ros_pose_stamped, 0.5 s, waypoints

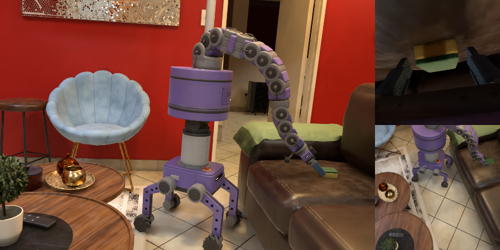R 669 -11 507, 69 25 -68, -30 95 4, 94. Camera 700 -1690 1009, -40 89 -20, 91 42 6
pose: {position: {x: 0.6691, y: -0.0109, z: 0.5069}, orientation: {x: -0.133, y: 0.906, z: 0.080, w: 0.393}}
gripper: {position: 0.0940}

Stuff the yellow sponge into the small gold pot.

pose: {position: {x: 0.6701, y: -0.0082, z: 0.5009}, orientation: {x: -0.133, y: 0.906, z: 0.080, w: 0.394}}
